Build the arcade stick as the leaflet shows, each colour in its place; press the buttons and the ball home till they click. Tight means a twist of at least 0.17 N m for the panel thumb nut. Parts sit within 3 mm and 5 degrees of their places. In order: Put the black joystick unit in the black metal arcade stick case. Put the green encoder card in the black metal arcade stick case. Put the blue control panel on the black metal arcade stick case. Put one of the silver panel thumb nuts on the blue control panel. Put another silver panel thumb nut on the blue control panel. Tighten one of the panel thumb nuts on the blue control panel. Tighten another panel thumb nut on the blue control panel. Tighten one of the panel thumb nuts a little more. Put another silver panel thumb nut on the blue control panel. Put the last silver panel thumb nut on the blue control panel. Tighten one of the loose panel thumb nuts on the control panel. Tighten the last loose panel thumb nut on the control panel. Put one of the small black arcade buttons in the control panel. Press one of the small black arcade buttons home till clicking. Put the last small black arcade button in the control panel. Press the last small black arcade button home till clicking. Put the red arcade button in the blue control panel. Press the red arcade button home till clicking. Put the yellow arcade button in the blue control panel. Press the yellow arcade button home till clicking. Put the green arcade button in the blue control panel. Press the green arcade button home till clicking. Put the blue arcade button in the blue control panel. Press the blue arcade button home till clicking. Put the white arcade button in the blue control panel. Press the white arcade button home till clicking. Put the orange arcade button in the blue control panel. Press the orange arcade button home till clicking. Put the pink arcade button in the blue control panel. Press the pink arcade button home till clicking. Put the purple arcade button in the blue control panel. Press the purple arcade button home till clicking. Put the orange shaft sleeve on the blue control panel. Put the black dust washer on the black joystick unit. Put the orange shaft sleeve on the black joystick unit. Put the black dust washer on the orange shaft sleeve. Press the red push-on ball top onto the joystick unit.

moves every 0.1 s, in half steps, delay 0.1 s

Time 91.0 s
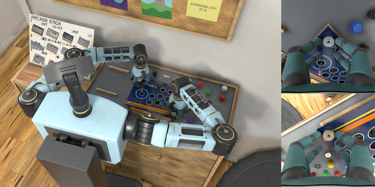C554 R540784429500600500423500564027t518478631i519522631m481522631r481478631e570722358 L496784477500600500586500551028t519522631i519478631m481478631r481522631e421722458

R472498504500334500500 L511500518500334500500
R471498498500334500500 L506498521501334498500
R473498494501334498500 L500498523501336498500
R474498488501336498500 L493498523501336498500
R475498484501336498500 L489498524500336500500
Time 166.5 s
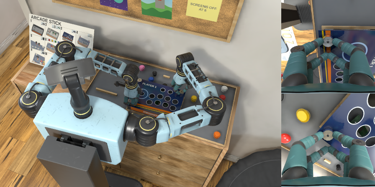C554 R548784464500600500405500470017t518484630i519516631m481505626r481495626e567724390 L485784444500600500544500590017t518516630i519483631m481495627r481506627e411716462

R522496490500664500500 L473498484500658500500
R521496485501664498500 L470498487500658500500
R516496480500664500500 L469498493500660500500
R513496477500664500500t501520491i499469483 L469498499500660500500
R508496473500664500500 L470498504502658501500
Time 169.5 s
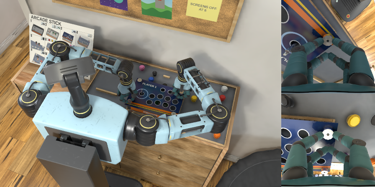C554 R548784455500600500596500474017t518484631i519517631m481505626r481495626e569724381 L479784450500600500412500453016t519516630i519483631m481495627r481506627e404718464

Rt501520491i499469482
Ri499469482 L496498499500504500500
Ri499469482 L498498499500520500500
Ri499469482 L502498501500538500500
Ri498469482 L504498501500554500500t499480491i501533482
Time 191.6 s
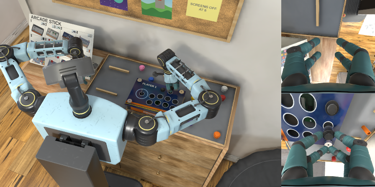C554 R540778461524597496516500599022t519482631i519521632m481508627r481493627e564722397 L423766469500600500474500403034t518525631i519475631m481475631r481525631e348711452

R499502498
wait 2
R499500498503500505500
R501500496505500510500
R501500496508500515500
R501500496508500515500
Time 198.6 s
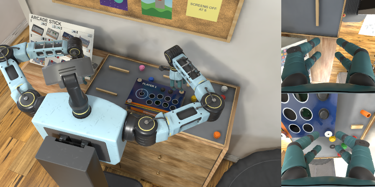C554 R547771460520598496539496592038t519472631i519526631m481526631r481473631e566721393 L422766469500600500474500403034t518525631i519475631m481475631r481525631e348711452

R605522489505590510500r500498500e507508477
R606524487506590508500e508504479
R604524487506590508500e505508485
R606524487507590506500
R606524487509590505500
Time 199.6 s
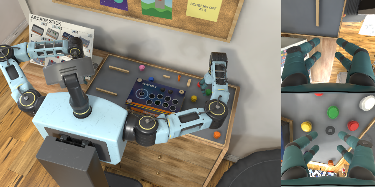C554 R588780457501600494600499496043t519470631i519530631m481530631r481470631e568723386 L423766469500600500474500403034t518525631i519475631m481475631r481525631e348711452

R600532488511588497500
R583540489511572497500
R556546494507550498500
R528540496505526497500
hold
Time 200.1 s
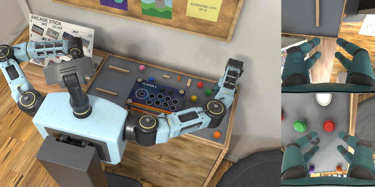C554 R604787456499600499586501449043t519470631i519530631m481530631r481470631e567726388 L423766469500600500474500403034t518525631i519475631m481475631r481525631e348711452

hold
hold
hold
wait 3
R496498499
hold
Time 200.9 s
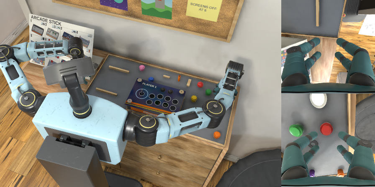C554 R605790456500600500585500447043t519470631i519530631m481530631r481470631e567727389 L423766469500600500474500403034t518525631i519475631m481475631r481525631e348711452

hold
R496500499
R496514501
R493530502
R494540500
R494540500
R496528499
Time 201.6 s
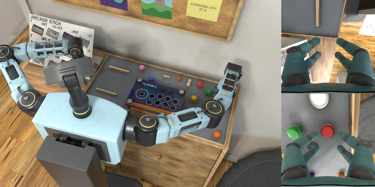C554 R604794456500600500585500447043t519470631i519530631m481530631r481470631e567728390 L423766469500600500474500403034t518525631i519475631m481475631r481525631e348711452

hold
hold
R499500498t500506500i500494500m500494500r500506500
Rt500502500i500498500m500498500r500502500
Rt500505499i500493499m500492499r500508499
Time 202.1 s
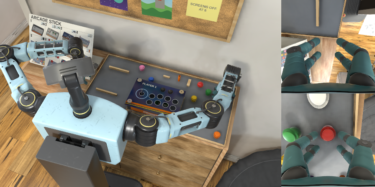C554 R604797456500600500585500447039t519473631i519528631m481528631r481472631e566730390 L423766469500600500474500403034t518525631i519475631m481475631r481525631e348711452

Rt500505500i500495500m500495500r500505500
Rr500505500
Rt500504500i500496500m500496500r500505500
Rt500501500i500499500m500499500r500501500
Rt500504498i500493498m500494498r500506498
Rt500508497i500487496m500489496r500511496
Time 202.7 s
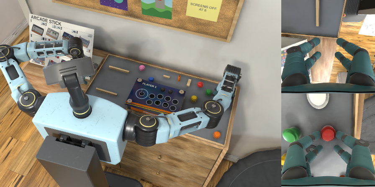C554 R604797456500600500585500447031t519477631i519524631m481521631r481479631e566730390 L423766469500600500474500403034t518525631i519475631m481475631r481525631e348711452

Rt500510497i500484495m500487496r500513496
Rt500509498m500491497r500509497
Rt500509498i500484495m500494498r500506498
hold
Rm500499500r500501500
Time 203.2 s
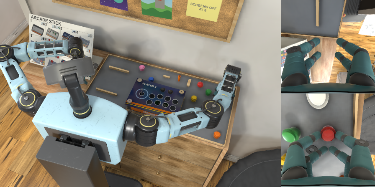C554 R605797456500600500585500447028t519478630i519522631m481509627r481492627e566730390 L423766469500600500474500403034t518525631i519475631m481475631r481525631e348711452

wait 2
R494482498e503488505
R488464499500496500500
R461444497500486500500
R433434495500474500500
R402432492500464500500
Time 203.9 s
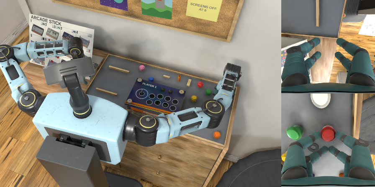C554 R603793456500600500586500449028t519478631i519522631m481508627r481492627e567728389 L423766469500600500474500403034t518525631i519475631m481475631r481525631e348711452

R382436490500456500500
R371438491499450502500
R367442492499448502500
R365444492499446502500
R365444492498446501500
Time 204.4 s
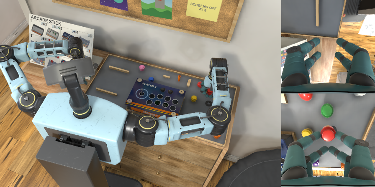C554 R583781455501600501597499474028t519478631i519522631m481508627r481492627e570724379 L423766469500600500475500403034t518525631i519475631m481475631r481525631e348711452

R365444492498446501500e501484502
R365442492498446501500
R365444492498446501500
R365444492497448503500
R365444492499448502500
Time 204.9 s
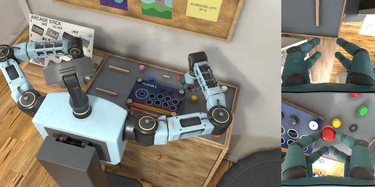C554 R558771454501600501600499509028t519478631i519522631m481508627r481492627e570721378 L423766469500600500474500403034t518525631i519475631m481475631r481525631e348711452

R365444492499448502500
R365444492499446502500
R365444492499446502500
R363450491498446501500e474480574
R369464493498448501500e472482573
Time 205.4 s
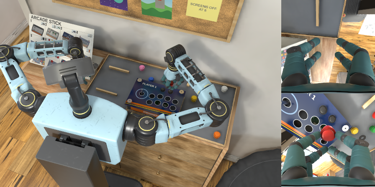C554 R532760453501600501591499542028t519478631i519522631m481508627r481492627e568719386 L423766469500600500474500403034t518525631i519475631m481475631r481525631e348711452

R395512494498458501500e477498558
R431564494499472502500e486518533
R464606496
R485622495
R495608496
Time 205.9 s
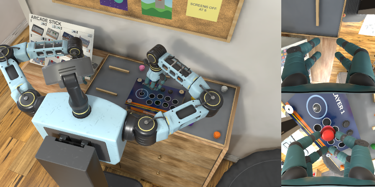C554 R514764452501600500577499564028t519478631i519522631m481508627r481492627e565720396 L422766469500600500474500403034t518525631i519475631m481475631r481525631e348711452

R497584495
R497552495
hold
R499510498
hold
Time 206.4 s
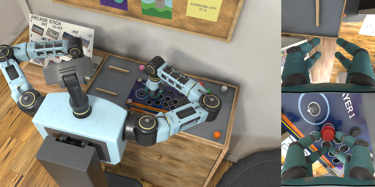C554 R513779452500600500576500564028t519478631i519522631m481508627r481492627e565725395 L423766469500600500474500403034t518525631i519475631m481475631r481525631e348711452

hold
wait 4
R501500496
hold
hold
hold
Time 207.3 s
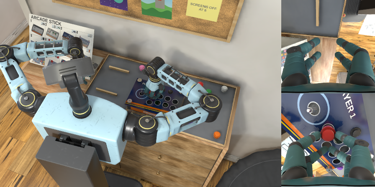C554 R514780452500600500576500564028t519478631i519522631m481508627r481492627e565725395 L423766469500600500474500403034t518525631i519475631m481475631r481525631e348711452

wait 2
R500500500
R500504500
R500508500
R499512498
R499514498
R499516498
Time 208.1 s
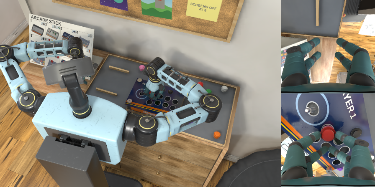C554 R514781452500600500577500564028t519478631i519522631m481508627r481492627e565726395 L423766469500600500474500403034t518525631i519475631m481475631r481525631e348711452

R499516498
R499512498
hold
hold
hold
